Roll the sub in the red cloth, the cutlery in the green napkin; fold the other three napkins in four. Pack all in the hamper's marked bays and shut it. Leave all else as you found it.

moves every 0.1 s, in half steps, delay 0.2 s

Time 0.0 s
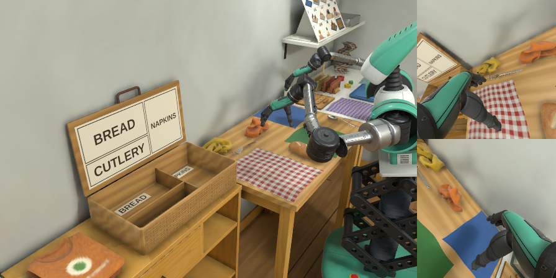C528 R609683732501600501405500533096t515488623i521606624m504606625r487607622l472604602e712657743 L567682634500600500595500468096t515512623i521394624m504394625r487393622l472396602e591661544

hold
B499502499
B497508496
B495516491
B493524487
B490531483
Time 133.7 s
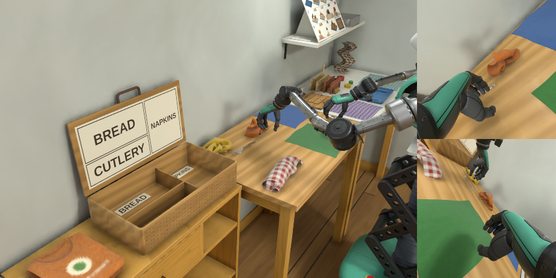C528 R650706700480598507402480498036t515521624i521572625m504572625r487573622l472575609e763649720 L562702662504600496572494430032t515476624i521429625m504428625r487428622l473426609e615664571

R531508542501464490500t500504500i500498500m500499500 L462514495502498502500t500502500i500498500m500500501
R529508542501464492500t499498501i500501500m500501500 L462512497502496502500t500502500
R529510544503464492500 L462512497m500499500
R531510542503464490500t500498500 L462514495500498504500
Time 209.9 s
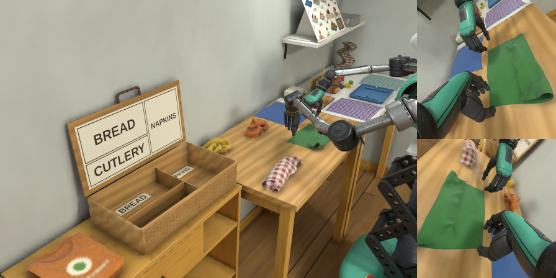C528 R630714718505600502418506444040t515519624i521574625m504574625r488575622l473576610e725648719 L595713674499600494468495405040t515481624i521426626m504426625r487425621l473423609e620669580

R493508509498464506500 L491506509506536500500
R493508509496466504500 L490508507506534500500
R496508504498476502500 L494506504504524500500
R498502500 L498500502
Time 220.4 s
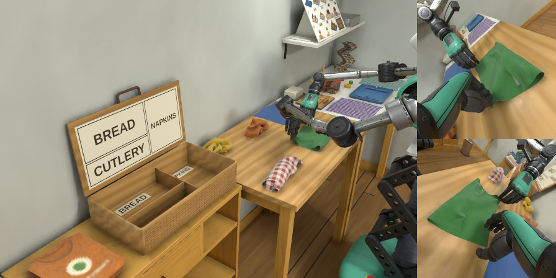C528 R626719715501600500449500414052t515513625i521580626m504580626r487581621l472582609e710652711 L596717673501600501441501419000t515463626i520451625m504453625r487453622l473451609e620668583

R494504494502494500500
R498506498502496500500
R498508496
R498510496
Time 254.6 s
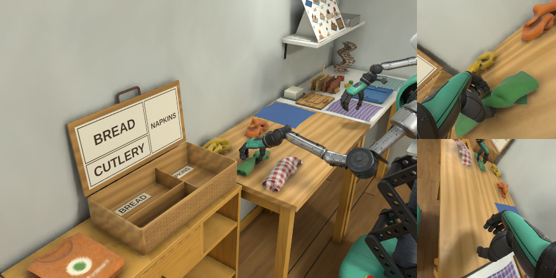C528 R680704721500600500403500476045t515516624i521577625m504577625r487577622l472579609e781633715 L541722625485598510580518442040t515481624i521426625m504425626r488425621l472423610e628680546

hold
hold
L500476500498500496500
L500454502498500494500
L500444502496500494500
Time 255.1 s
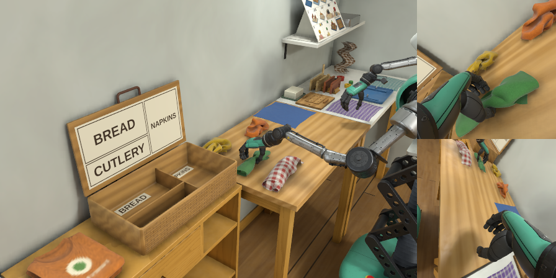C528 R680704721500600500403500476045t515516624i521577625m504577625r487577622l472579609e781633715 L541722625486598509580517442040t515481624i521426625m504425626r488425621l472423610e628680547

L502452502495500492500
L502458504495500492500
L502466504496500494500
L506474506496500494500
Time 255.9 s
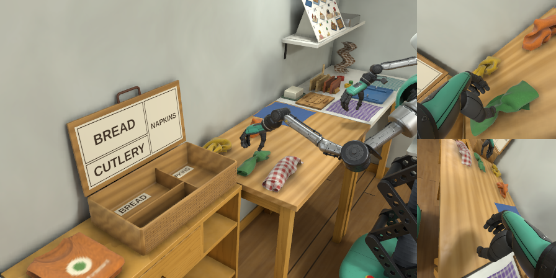C528 R680704721500600500403500476045t515516624i521577625m504577625r487577622l472579609e781633715 L543707627493600504581508442040t515481624i521426625m504425626r488425621l472423610e623675549

L541486541
L548490549498502496500
L554490554
L560492558498500498500
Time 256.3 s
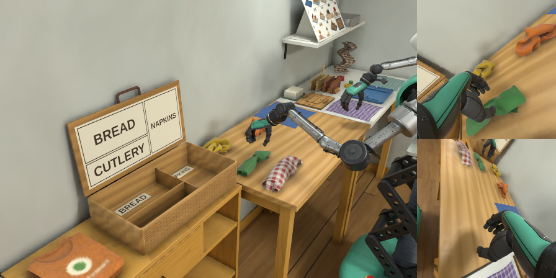C528 R680704721500600500403500476045t515516624i521577625m504577625r487577622l472579609e781633715 L553704636496600503581505441040t515481624i521426625m504425626r488425621l472423610e623676553

L567494561498500496500
L571496567498500496500
L567498565
L543500543
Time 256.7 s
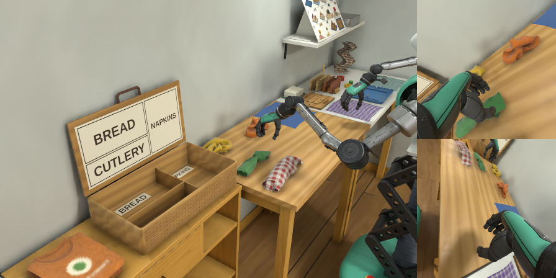C528 R680704721500600500403500476045t515516624i521577625m504577625r487577622l472579609e781633715 L564702646497600502581503441040t515481624i521426625m504425626r488425621l472423610e625679560

L517498517e497498508
hold
L500500496500500498500
L500500498
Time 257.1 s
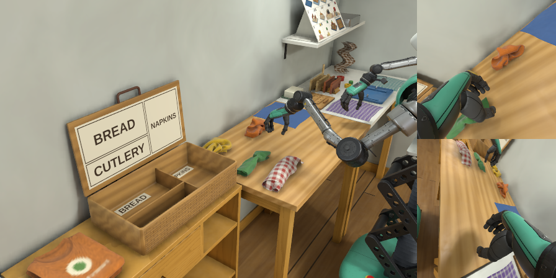C528 R680704721500600499403500476045t515516624i521577625m504577625r487577622l472579609e781633715 L572702654498600501581503441040t515481624i521426625m504425626r488425621l472423610e625679564

hold
B505499500
B513497501
B522496501
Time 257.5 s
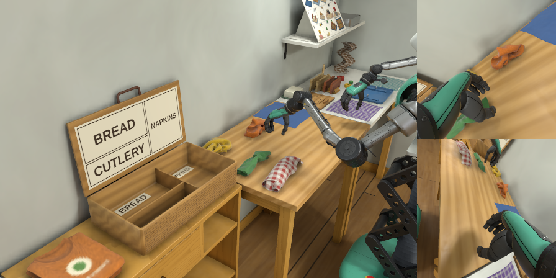C528 R680703721500600500403500476045t515516624i521577625m504577625r487577622l472579609e781633715 L572702654498600501581502441040t515481624i521426625m504425626r488425621l472423610e624679564

B529495501
B534493502
B536492502
B535493502
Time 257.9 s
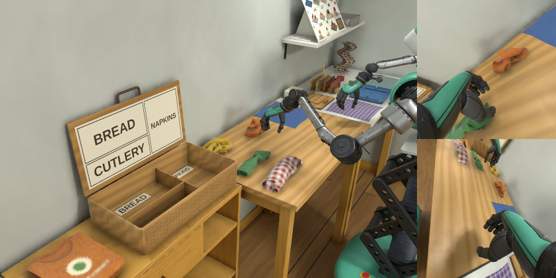C528 R673703728500600500403500476045t515516624i521577625m504577625r487577622l472579609e772633724 L565702661498600501581502441040t515481624i521426625m504425626r488425621l472423610e617679572

B532494501
B525495501
B517497501
hold
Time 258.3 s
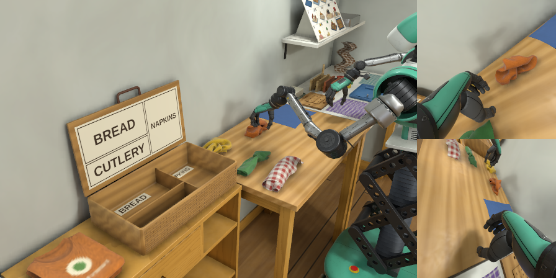C528 R662704738500600499403500475045t515516624i521577625m504577625r487577622l472579609e763633734 L555702671499600501581502442040t515481624i521426625m504425626r488425621l472423610e608679582

hold
hold
hold
hold
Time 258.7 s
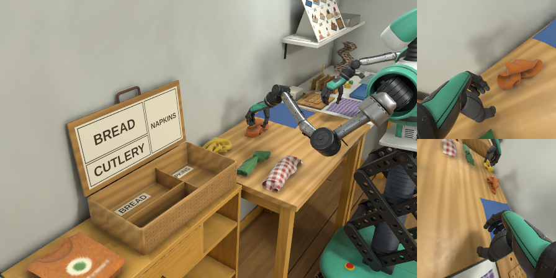C528 R660703740500600500403500475045t515516624i521577625m504577625r487577622l472579609e762633736 L553702672498600501581502442040t515481624i521426625m504425626r488425621l472423610e607679583

hold
hold
hold
R489498511500512500500t500498500i500502500m500502500r500503500l500503500 L534498524500502500500t500501500i500499500m500499500r500499500l500499500
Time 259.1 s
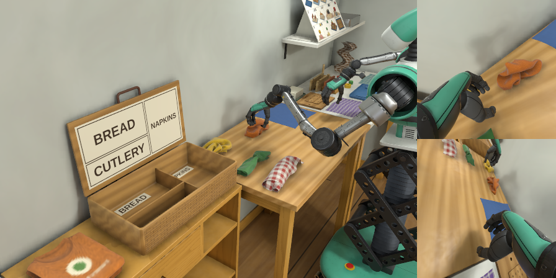C528 R660704740500600499403500475045t515516624i521577625m504577625r487577622l472579609e762633736 L553702673498600501581502442040t515481624i521426625m504425626r488425621l472423610e607679583

R474502524500524500500 L566500549500504500500
R466504533500528500500i500502500m500502500l500502500 L579502562500506500500
R468506532500530502500 L577504561500506500500
R470504528500530502500 L572504557500506500500
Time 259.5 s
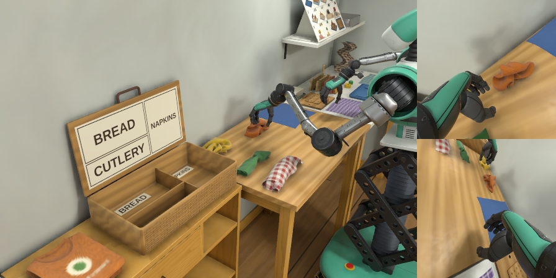C528 R657704743501600500401500486048t515515624i521578625m504579626r487579622l472582609e759635737 L561702679498600501580502441042t515482624i521425626m504424626r488424621l472422610e609681588

R472506524500530500500 L570504553500506500500
R472508526500528500500 L566504551500506498500
R474510524500528502500 L562504552500506498500
R476512524502530502500 L556506552500506500500
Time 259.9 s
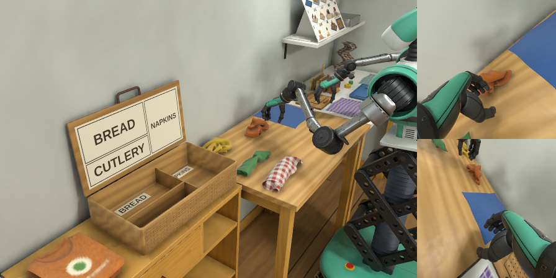C528 R650706750500600499400500510049t515515624i521579625m504579626r487580622l472582609e754638739 L578703692499600501577502437042t515482624i521425626m504424626r488424621l472422610e613683596

R478512522502528500500 L552508548500506500500e511496535
R479514520500522500500 L550510546e498486530
R479516520500518500500 L547514545500504500500e496486528
R481520519500516500500 L543522541500504500500e506494530
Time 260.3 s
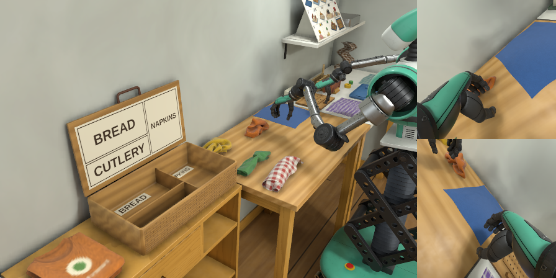C528 R645709755500600500404500529049t515515624i521579625m504579626r487580622l472582609e750640740 L589705702499600501575501434042t515482624i521425626m504424626r488424621l472422610e615682604

R481524519500514500500 L541528539500504500500
R483526517500514500500 L539532539500504500500
R485528515500514500500 L537538537
R485530515500514500500 L533542536502504500500
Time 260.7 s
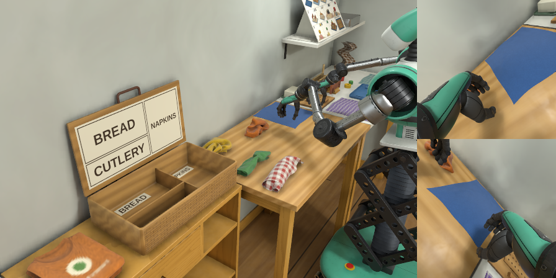C528 R642713759500600500407500538049t515515624i521579625m504579626r487580622l472582609e745644741 L597710710499600500573501432042t515482624i521425626m504424626r488424621l472422610e617682610

R487530513502514500500 L528540532
R492518507 L517526519
R498506502 L507508508
R500500500500500500500
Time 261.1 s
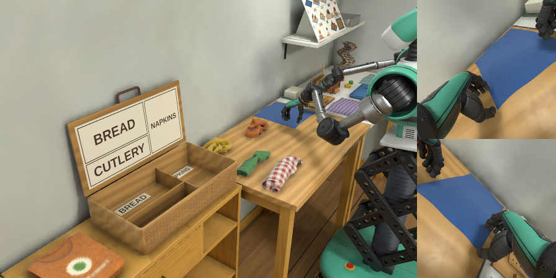C528 R639719762500600500412500547049t515515624i521579625m504579626r487580622l472582609e741647741 L604718717499600501572501430042t515482624i521425626m504424626r488424621l472422610e622683614

hold
hold
hold
hold
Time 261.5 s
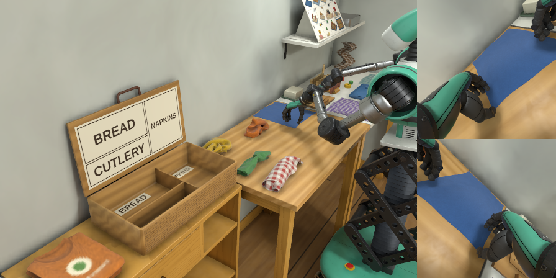C528 R639719762500600500412500547049t515515624i521579625m504579626r487580622l472582609e741647741 L604718717499600501572502431042t515482624i521425626m504424626r488424621l472422610e622683614

R500508500 L500508500
R500516500 L500516500
R500522500 L500520500
R500520500 L500520500
R500520498 L502522502
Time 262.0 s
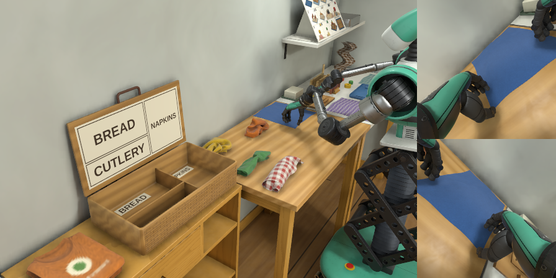C528 R639723762500600500412500547049t515515624i521579625m504579626r487580622l472582609e740648741 L604722717499600501572502431042t515482624i521425626m504424626r488424621l472422610e622683614

R500520498 L502520502
R500514500 L502512500
hold
hold
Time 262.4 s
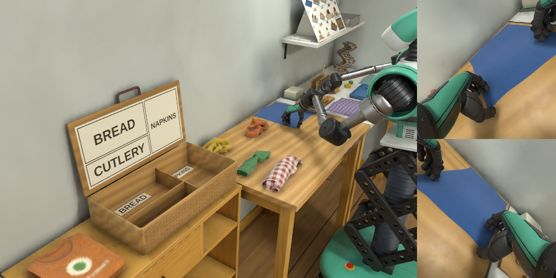C528 R639725762500600500412500547050t515514624i521579625m504579625r487580622l472582609e739649741 L604724718499600501572502430042t515482624i521425626m504424625r488424621l472422610e623684614

Lt500500501
Rt500503500i500497500m500497500r500497500l500496500 Lt500498501i500503500m500503500r500503500l500501500
R502504500t500505500i500495500m500495500r500495500l500494500 Lt500496500i500505500m500505500r500505500l500503500
Ri500495500m500495500r500494500l500494500 Lt500495500i500505500m500505500r500505500
Rt500505500i500495500m500495500r500494500l500494500 Lt500495500i500506500m500505500r500505500l501504500
Rt500505500i500496500m500495500r500494500l500494500 Lt500495500i500506500m500505500r500505500l501504500
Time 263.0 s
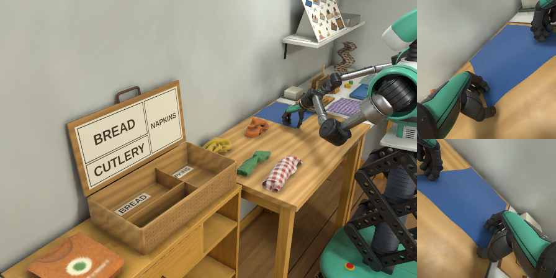C528 R639725762500600500412500547045t515515624i521575625m504576625r487576622l472577609e739649741 L604724718499600501572502430037t515480625i521429626m504428625r488428621l472424610e623684614

Ri500496500m500495500r500494500l500495500 Lt500494500i500506500m500505500r500505500l500504500
Rt500505500i500496500m500495500r500494500l500495500 Lt500493500i500506500m500505500r500505500l500504500
Rt500506500i500496500m500495500r500494500l500495500 Lt500492500i500506500m500505500r500505500l500505500
Rt500506500i500496500m500495500r500494500l500495500 Lt500491499i500506500m500505500r500505500l500505500
